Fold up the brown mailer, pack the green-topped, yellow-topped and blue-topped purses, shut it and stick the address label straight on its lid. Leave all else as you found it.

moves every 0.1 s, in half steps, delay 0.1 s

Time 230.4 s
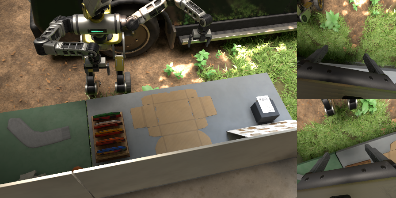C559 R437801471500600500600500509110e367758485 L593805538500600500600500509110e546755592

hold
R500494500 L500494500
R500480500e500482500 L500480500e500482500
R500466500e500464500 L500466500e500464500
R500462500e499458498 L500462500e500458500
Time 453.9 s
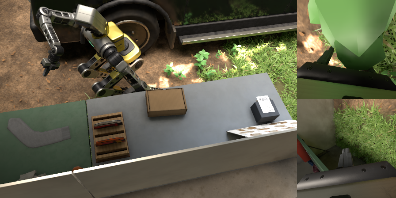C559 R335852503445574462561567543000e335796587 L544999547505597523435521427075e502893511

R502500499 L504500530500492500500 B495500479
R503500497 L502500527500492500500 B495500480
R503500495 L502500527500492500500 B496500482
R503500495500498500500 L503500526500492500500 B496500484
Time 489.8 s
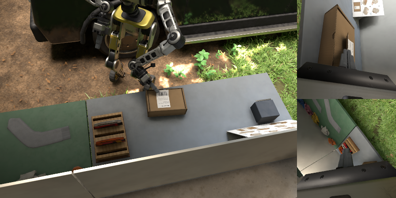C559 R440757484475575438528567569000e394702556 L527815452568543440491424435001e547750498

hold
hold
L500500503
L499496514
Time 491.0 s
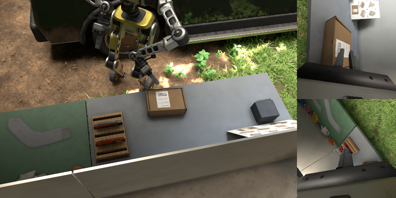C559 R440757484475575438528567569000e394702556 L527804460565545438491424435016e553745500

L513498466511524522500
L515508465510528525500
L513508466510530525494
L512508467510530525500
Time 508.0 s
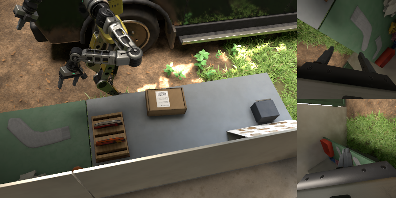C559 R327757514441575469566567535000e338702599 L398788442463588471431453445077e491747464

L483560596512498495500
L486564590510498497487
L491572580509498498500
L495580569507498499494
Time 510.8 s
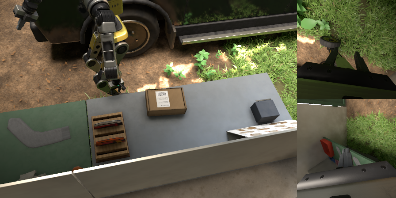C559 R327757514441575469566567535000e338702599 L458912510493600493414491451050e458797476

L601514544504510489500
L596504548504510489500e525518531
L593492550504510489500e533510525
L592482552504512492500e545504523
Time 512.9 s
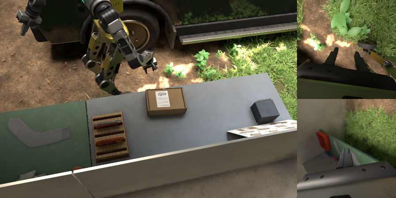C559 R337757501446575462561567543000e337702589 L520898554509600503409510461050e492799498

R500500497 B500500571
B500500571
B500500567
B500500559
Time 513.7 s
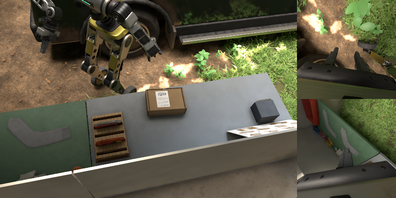C559 R370757472462575445542567561000e341702554 L523898585507600506427509432050e517799524

R497500503 L500500497
hold
hold
hold
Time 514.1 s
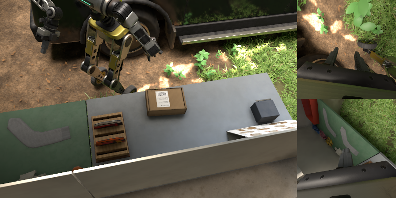C559 R370757472462575445542567561000e340702553 L523898585507600506428510432050e518799525

R500502500 L500502500
R500510500e500510500 L500510500e500510500
R500522500e500522500 L500522500e500522500
R500534500e500534500 L500534500e500534500
R500544500e499542498 L500544500e498542501
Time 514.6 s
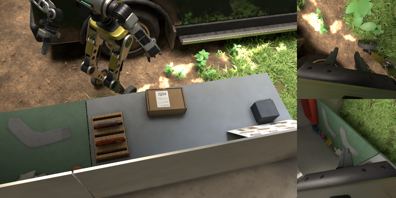C559 R370761472462575445542567561000e340707553 L523903585507600506428510432050e518803525

R500552500e499546498 L500550500e497546505
R500550500e500544497 L500548500e498544504
R500544500e500542500 L498544501e500542503
R500540500e500542500 L500542500e500542500
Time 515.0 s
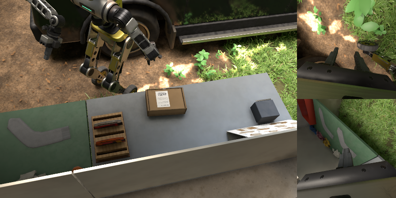C559 R370771472462575445542567561000e340714552 L523912585507600506428509432050e517811526

R500540500e500542500 L500540500e500542500
R500540500e500540500 L500540500e500542500
R500540500e500540500 L500540500e500540500
R500538500e500538500 L500538500e502540499
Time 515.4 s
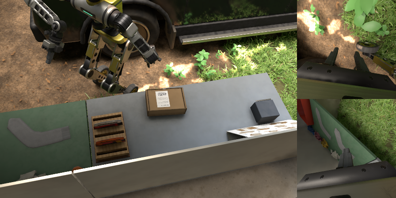C559 R370781472462575445542567561000e340725552 L523922585507600506428510432050e517822526

R500540500e500540500 L500540500e500540500
R500538500e500540500 L500538500e502540499
R500540500e500540500 L500540500e500540500
R500538500e500540500 L500540500e500540500
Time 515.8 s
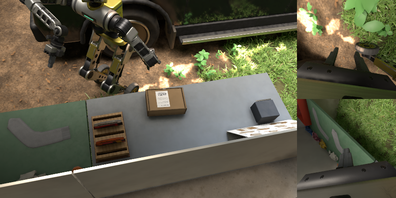C559 R370788472462575445542567561000e340732552 L523930585507600506428510432050e517828526

R500538500e500538500 L500538500e502540499
R500530500e500536503 L500530500e503536495
R500518500e501526504 L500518500e505526493
hold
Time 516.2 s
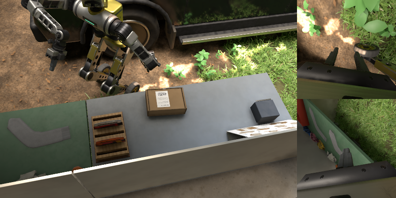C559 R370796472462575445542567562000e340742553 L523937585507600506428510431050e518838525

R500502500
hold
L500502500
hold
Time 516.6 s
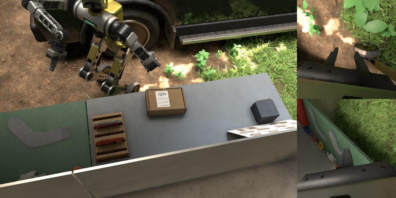C559 R370796472462575445542567561000e340742553 L523937585507600506428510432050e518838525

L513498503
L551486515499504506500
L575480522499506508500
L550486516
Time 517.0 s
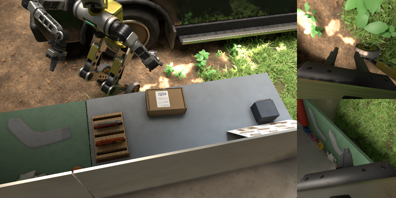C559 R370796472462575445542567561000e340742553 L530935587505600506426508433050e520837526

L514496504
hold
L500500500
hold
R500506500e500506500 L500508500e496510498
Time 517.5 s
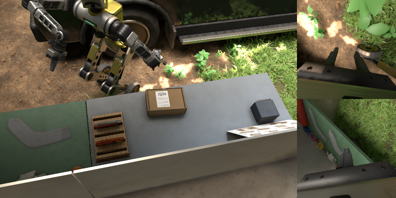C559 R370796472462575445542567561000e340742553 L534934588504600506426507433050e522836529

R500518500e500518500 L500518500e496520498
R500530500e500528500 L499528498e499528498
R500538500e500536500 L500536500e500536500
R500546500e499544498 L500546500e498542501
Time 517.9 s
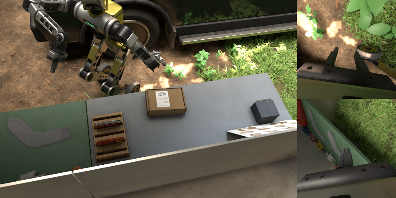C559 R370801472462575445542567561000e340745553 L534939588504600506426507433050e521840528

R500552500e499546498 L500552500e497546505
R500548500e499544498 L500550500e498544504
R500542500e500542500 L500544500e500542500
R500540500e500542500 L500540500e502542499
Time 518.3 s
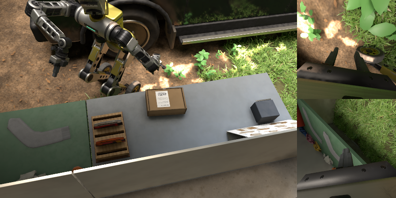C559 R370811472462575445542567561000e340755552 L534950588504600506426507433050e521849529

R500542500e500542500 L500540500e500542497
R500542500e500542500 L500542500e500542500
R500544500e500542500 L500544500e498542501
R500540500e500542500 L500540500e500540500
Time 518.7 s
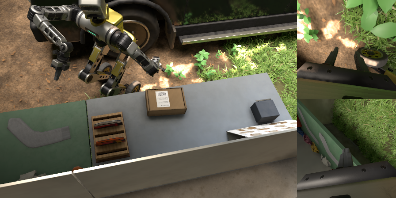C559 R370822472462574445542567561000e340766552 L534960588504600506426507433050e521861529

R500540500e500542500 L500540500e500540500
R500538500e500540500 L500540500e502540499
R500540500e500540500 L500540500e502542499
R500544500e500542500 L500542500e500542500
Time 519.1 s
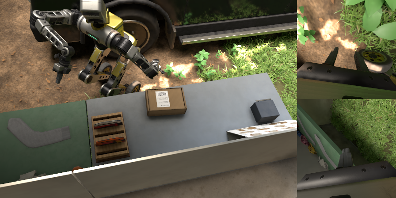C559 R370831472462575445542567561000e340775552 L534969588504600506426507433050e521870529

R500542500e500542500 L500542500e500542500
R500542500e500542500 L500542500e500542500
R500540500e500540500 L500540500e500542497
R500542500e500542500 L500542500e500542500
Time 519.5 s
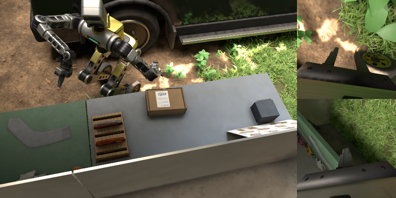C559 R370839472462575445542567561000e340782552 L534977588504600506426507433050e521877529

R500542500e500542500 L500542500e500542500
R500538500e500540500 L500538500e500540497
R500528500e501536504 L500528500e505536493
R500516500e500524503 L500518500e505522493
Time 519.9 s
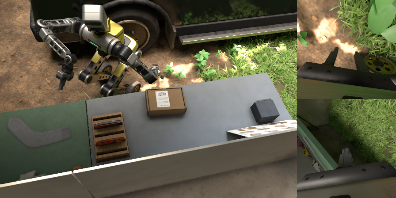C559 R370848472462575445542567562000e340793553 L534986588504600506426507433050e521887529

hold
hold
hold
hold
hold
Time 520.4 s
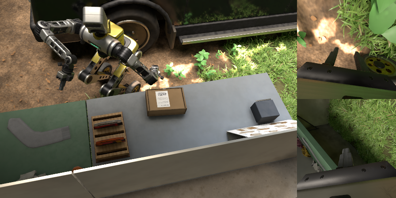C559 R370848472462575445542567561000e340794553 L534987588504600506426507433050e522888528

L499528498
L496556495499498498500
L495568494499496498500
L496564493499496498500
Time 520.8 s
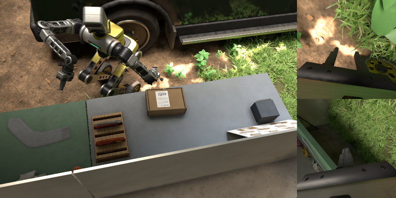C559 R370848472462575445542567561000e340794553 L533995588504600505426507433050e519891531

L494556487497496497500
L493544479499496496500
L495528465499496496500
L495514453496496495500
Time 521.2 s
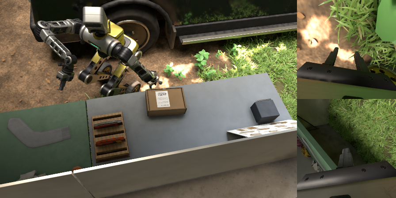C559 R370848472462575445542567561000e340794553 L532999583506600504429507430050e513896537

L498504447496496495500e499498457
L501500448498496494500
L505502447499498493500
L509502448501498494500
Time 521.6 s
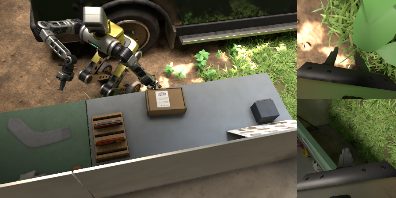C559 R370848472462575445542567561000e340794553 L532999573510599502431509428050e513895530

L513500450501498494500
L517500455501498494500
L527502457499498493500
L538502458499496493500
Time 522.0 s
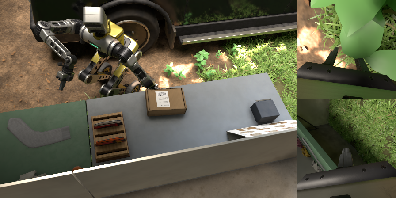C559 R370848472462575445542567561000e340794553 L533999564513599504432511428052e514893523

L548504461500496490500
L525502480
L525500477502500496500
L523498481502500496500
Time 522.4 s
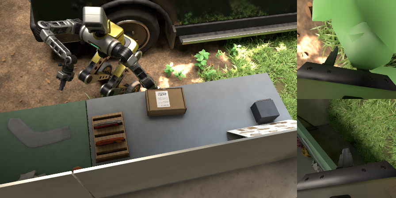C559 R370848472462575445542567561000e340794553 L541999557518598504434515427050e516891520

L513500487
hold
hold
L509500492
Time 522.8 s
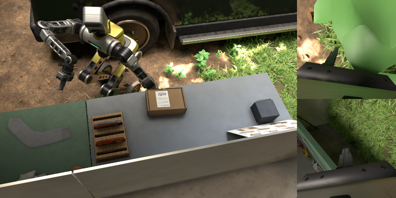C559 R370848472462575445542567561000e340794553 L543999555519598504434516427050e516891520

L515500487
L503494497
L483488517
L472486526e493502488
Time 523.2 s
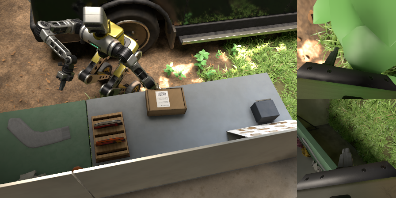C559 R370848472462575445542567561000e340794553 L543999555519598504434516427050e517890519

L471484524
L474468519
L486446511500500503500
L495424504498500507500
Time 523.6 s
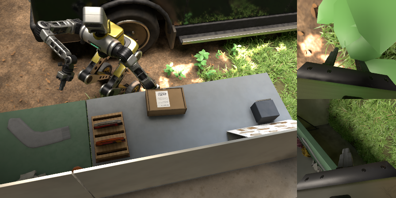C559 R370848472462575445542567561000e340794553 L538999559519598504434516427050e517889516

L499408498498500507500
L500402497499500508500
L501402494498500510500
L497404490498500510500
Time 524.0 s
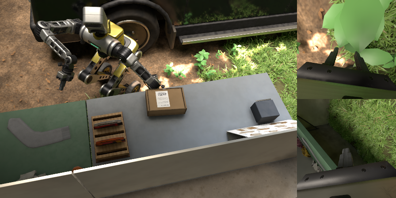C559 R370848472462574445542567561000e340794553 L538980559514599503433512427050e525876508

L489408483499500508500
L477414469498500507500
L464420457498502507500
L459422451498502507500
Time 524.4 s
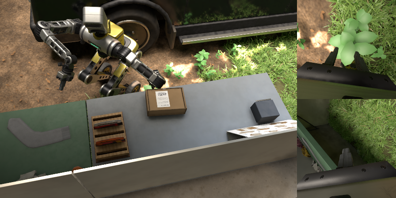C559 R370848472462574445542567561000e340794553 L533958552508600502432507427050e533853500

L462428454499500506500
L474456472499500506500
L490486490
hold
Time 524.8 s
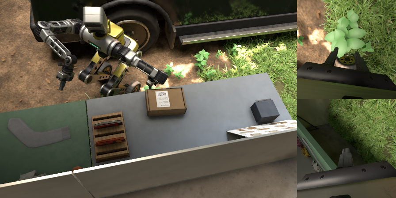C559 R370848472462575445542567561000e340794553 L528948546505600501432504427050e534840498

hold
R500500500500500500540 L500490500
R500500500500500500540 L500480500500500500520
R500500500500500500540 L500476500
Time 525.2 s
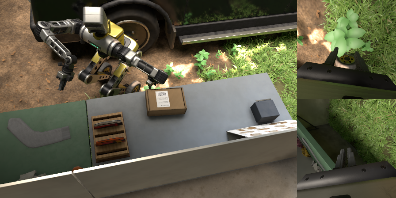C559 R370848472462575445542567561024e340794553 L528947546505600501432504427051e535839498

R500500500500500500540 L500478500500500500540
R500500500500500500540 L502478499500500500540
R500500500500500500532 L500480500
L500486500
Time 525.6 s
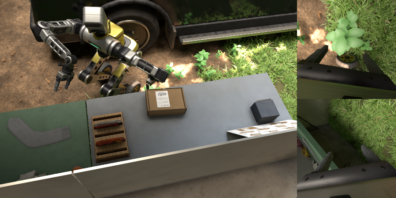C559 R370848472462575445542567561110e340794553 L528941546505600501432504427110e535833498

hold
hold
hold
hold
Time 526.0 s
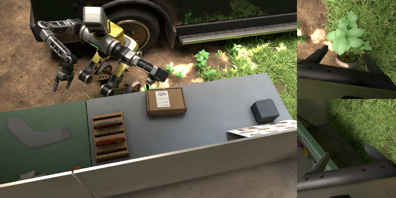C559 R370848472462575445542567561110e340794553 L528940546505600501432504427110e535832498

hold
hold
hold
hold
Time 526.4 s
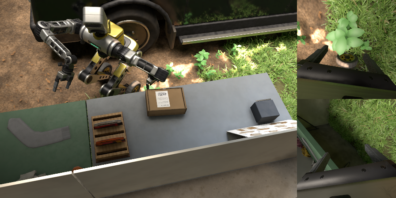C559 R370848472462575445542567561110e340794553 L528940546505600501432504427110e535832498

hold
hold
hold
hold
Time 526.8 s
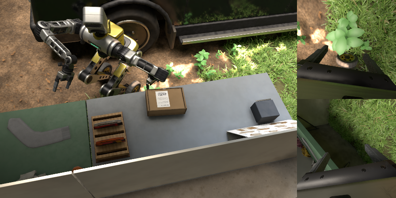C559 R370848472462575445542567561110e340794553 L528940546505600501432504427110e535832498

done
